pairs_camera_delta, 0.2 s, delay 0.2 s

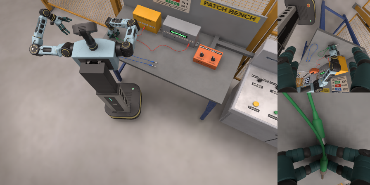R -245 -574 2115, 11 33 94, -88 46 -5, 0, tips 19 -8 106, 19 8 106, -19 12 109, -19 -13 109. L -621 -582 1835, 62 27 74, 2 -94 33, 112, tips 19 66 131, 19 -66 131, -19 -66 131, -19 66 131. Base. Camera 2659, -12 -33 -94

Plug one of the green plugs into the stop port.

R: position x=+0 y=+0 z=+0 grip=-1 thumb thumb_x=+0 thumb_y=+2 thumb_z=+0 index index_x=+0 index_y=-3 index_z=-2 middle middle_x=+0 middle_y=-8 middle_z=-4 ring ring_x=+0 ring_y=+8 ring_z=-6 | L: position x=+0 y=+0 z=+0 thumb thumb_x=+0 thumb_y=+0 thumb_z=+0 index index_x=+0 index_y=+0 index_z=+0 middle middle_x=+0 middle_y=+0 middle_z=+0 ring ring_x=+0 ring_y=+0 ring_z=+0 | base forward=+0 left=+0 turn_left=+0.0
